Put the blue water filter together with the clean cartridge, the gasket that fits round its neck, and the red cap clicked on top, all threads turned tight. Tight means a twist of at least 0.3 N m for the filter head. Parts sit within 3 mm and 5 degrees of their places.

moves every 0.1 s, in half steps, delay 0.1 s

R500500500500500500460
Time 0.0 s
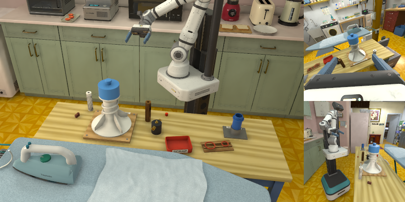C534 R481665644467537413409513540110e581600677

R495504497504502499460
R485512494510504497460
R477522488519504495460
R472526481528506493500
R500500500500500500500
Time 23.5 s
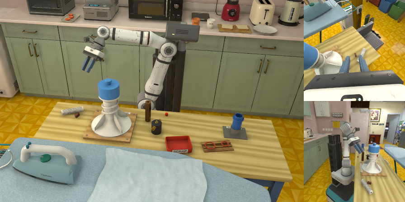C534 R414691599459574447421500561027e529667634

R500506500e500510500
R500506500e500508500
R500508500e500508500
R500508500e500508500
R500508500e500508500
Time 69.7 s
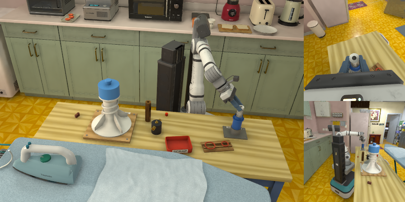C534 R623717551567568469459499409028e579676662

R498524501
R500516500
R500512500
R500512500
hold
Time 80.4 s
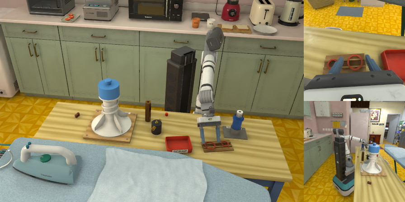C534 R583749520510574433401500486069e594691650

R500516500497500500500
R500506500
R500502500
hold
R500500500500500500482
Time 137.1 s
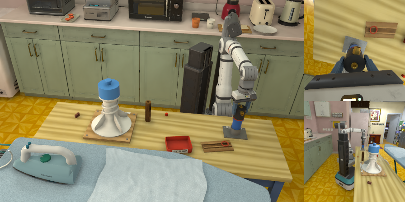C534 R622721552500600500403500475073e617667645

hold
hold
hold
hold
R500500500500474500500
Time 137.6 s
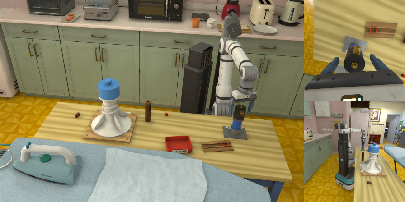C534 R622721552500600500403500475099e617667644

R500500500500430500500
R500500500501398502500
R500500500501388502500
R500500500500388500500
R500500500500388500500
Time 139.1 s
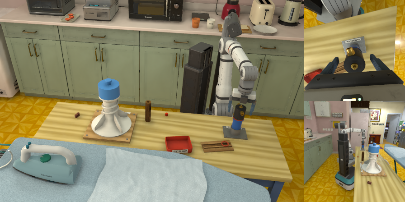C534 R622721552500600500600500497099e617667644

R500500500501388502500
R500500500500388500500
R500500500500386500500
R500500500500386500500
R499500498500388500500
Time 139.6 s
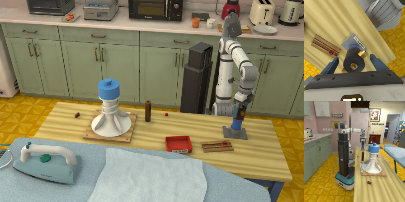C534 R622721552500600500551500586099e617667644

R499500498500388500500
R500500500500386500500
R500500500498386501500
R500500500498388501465
R500498500501388502500
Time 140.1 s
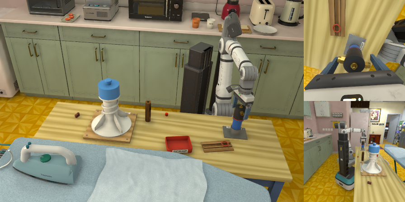C534 R622721552500600500451500587099e617667645

R500498500501412502460
R500500500500456500460
R500500500500488500460
R500500500500500500460
R500500500500502500460
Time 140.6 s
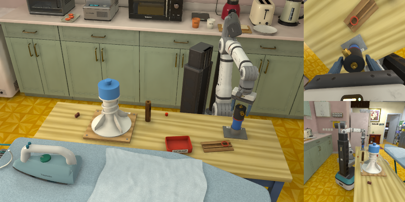C534 R622721551500600500415500552060e617667644

R500500500500500500460
R500500500500500500490
R500500500500500500490
R500500500500500500490
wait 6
R500502500
hold
hold
R500502500500550500500
R500502500500600500500
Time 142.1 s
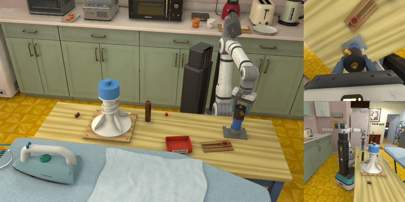C534 R622721551500600500417500556055e617667644

R500502500500620500500
R500502500499622498500
R500502500499622498500
R500502500499618498500
R498502501499600498500
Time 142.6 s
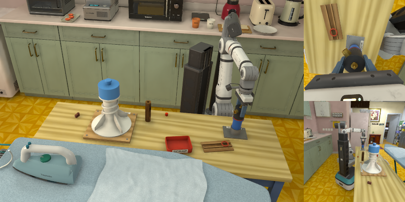C534 R622721551500600501511500599055e617666644

R498502501499582498500
R498502501497574500500
R498502501497572500500
R498502501497570500500
R498502501498570501500
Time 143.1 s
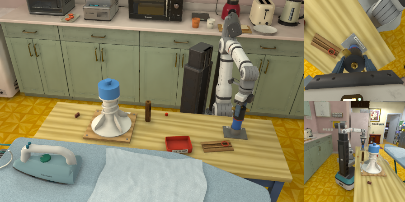C534 R622721551500600501576499566055e617666644

R498502501498570501500
R498502501498570501500
R498502501498570501500
R498502501498568501500
R500500500500478500500
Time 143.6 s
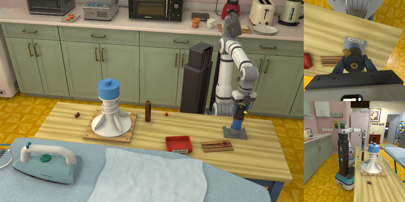C534 R622722551500600501600500508055e617666644

hold
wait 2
R500500500500498500500
R500500500500500500500
R500500500500506500500
R500500500500512500500
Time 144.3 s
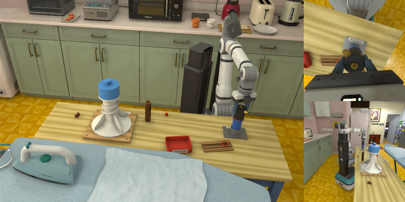C534 R622722551500600501597500523055e617666644

R500500500500514500500
R500500500500514500500
R500500500500516500500
R500500500500516500500
R500500500500516500500
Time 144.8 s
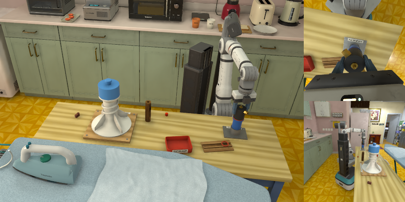C534 R622722551500600501599500511055e617666644

R500500500500516500500
R500500500500514500500
R500500500500514500500
R500500500500516500500
R500500500500518500500
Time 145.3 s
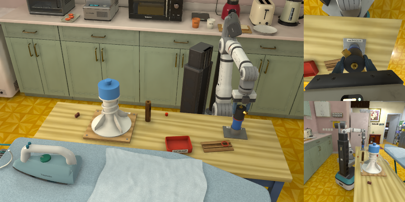C534 R622722551500600501600500501055e617666644

R500500500500498500500
R500500500500494500500
hold
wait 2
R500500500500500500523
hold
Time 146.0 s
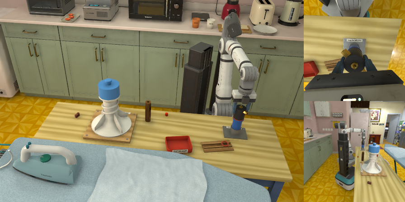C534 R622722551500600501600500501055e617666644

hold
hold
hold
hold
R500494503500500500492
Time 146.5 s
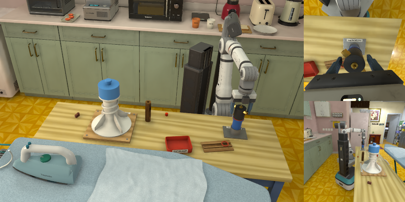C534 R622722551500600501600500501078e617666644

R501478504
R499460506
R499446508
R500442510
R500448510
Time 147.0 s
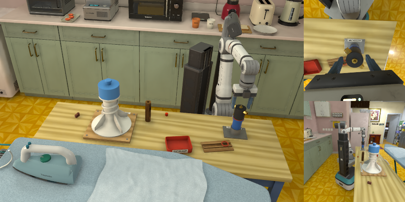C534 R622711553500600501600500501070e617667644

R499462506
R500480503
hold
hold
hold
B499500497
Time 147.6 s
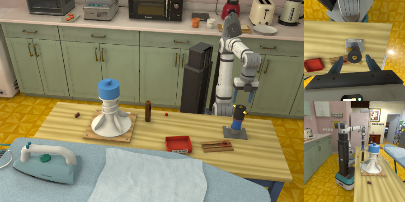C534 R622706554500600501600500501070e617667644

B496500489
B492500477
R498500501 B488500463
B485501448
B481501435
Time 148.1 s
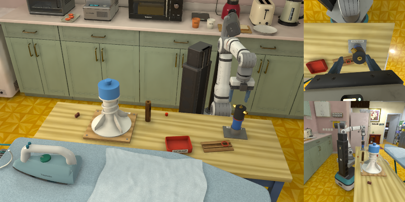C534 R612706557500600501600500493070e615667647

R497500500 B478502424
B475503414
B473503406
B472505399
B471505394
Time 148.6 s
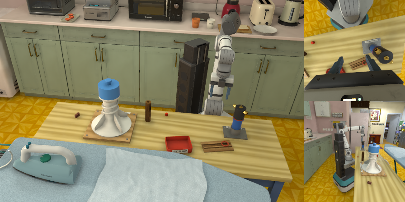C534 R588705566501600501596500472070e611667653

B469508394
B469508397
B471508399
B469512409
B473509418
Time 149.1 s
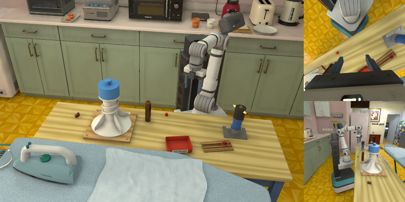C534 R558705588500600500581500441070e608667662

B475511426
B477512434
B481512440
R502500499 B483515451
B488514461
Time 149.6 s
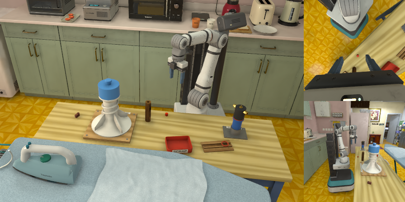C534 R540705610501600500564500423070e607667670

B491516473
R503500500 B495517485
B499517494
hold
hold
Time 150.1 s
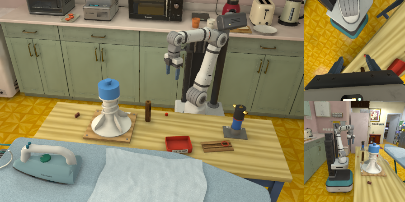C534 R536706616501600500560500420070e607667673

hold
hold
R500500500500502500477 B500500500
R500500500500514500500
R500500500500530500500
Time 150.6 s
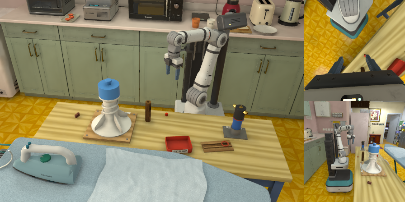C534 R536706616501600500556500417066e607667673

R499500498500544500500
R499502498500552500500
R499514498500552500500
R495530497500550500500
R492542493500554500500
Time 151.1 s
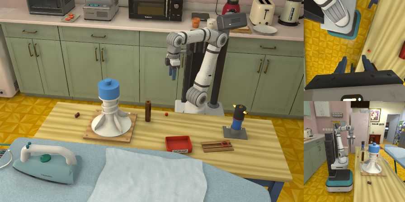C534 R536709615501600500515500401047e607667672

R491548489497562500500
R491550482493572501500
R490548478490576503500
R487546474488576502500
R489542473486576501500
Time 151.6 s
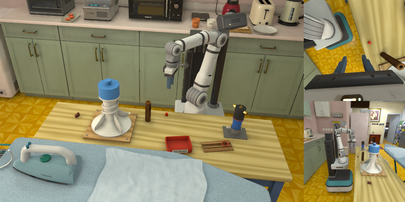C534 R533722610499600494452494413047e606666672

R489538473484574500500
R490534475483572498500
R490532472482570494500
R492530473482566494500
R492526473482564494500
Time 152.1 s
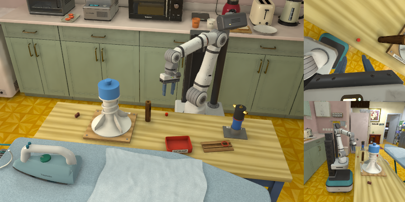C534 R530732603494598482408487463047e606666672

R492524473479564493500
R490522472478562492500
R492520473478558489500
R492516473478554489500
R493514475478548489500
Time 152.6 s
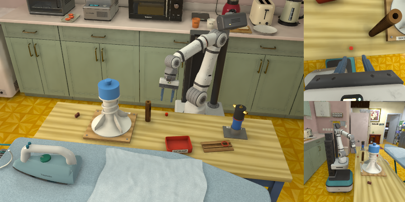C534 R528737596488594469402494520047e606666672

R494512474479532493500
R493510475482518499500
R494504479487508503500
R496500485491502505500
R497498490
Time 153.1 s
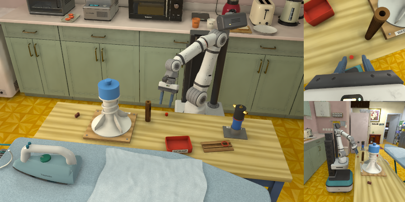C534 R527739590483589458407500537047e606667673

hold
hold
hold
R507508492497498500500
R512518486494496502484
R512526486490492503500
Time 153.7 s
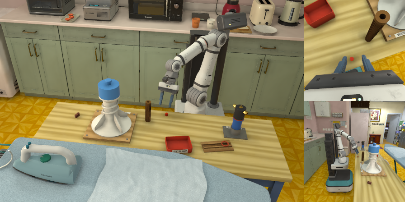C534 R528741588483588455406500535047e606667673

R508530491487488503500
R505538493487494503500
R505542496488500504500
R502538499490506503500
R498528501493508503500
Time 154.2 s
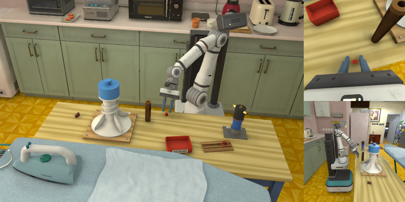C534 R529750587482582446405500532031e606667672

R500518500496506501500
R500510500498504501500
hold
R500500500
hold
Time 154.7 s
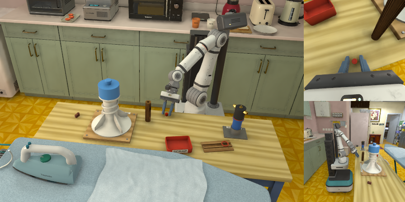C534 R529754587479580445407500536031e606666673

R500500500500500500478
hold
hold
hold
hold
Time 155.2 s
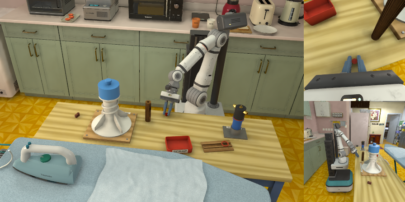C534 R529754587479580444407500536016e606666673

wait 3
R497488497
R492474493
R490462490
R488454489500498500500
R497448487500490500500
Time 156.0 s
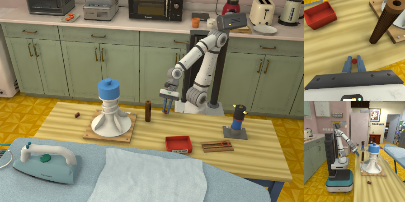C534 R527746585479580444406500535016e606667673

R506448488502482499500
R515446490503474497500
R522446492504470499500
R526448497504468499500
R528450500504466499500
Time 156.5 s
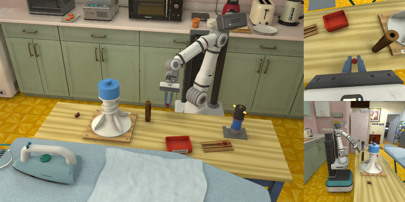C534 R531732582493582444401500512016e607667672

R528452503504466499500
R529454507503468500500
R529454510503468500500
R530452515504468499500
R529452517506468501500
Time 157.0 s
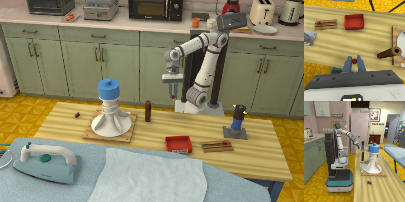C534 R539719585510584447402500482016e607667672

R529450520506468501500
R526448520503470500500
R522450518503474500500
R518458516503482500500
R512470511503488500500
